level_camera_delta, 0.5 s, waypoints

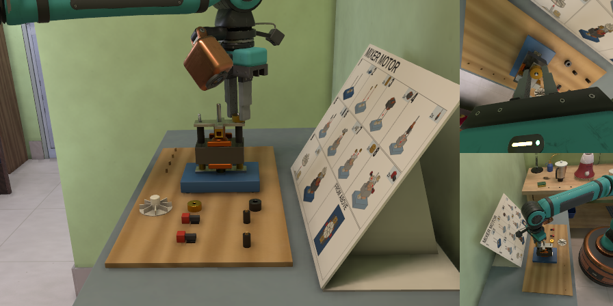R 10 224 842, 0 100 0, 67 0 -75, 23. Camera 379, -1 34 94, 100 3 0

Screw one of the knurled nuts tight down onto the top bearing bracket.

R500499499500487500515
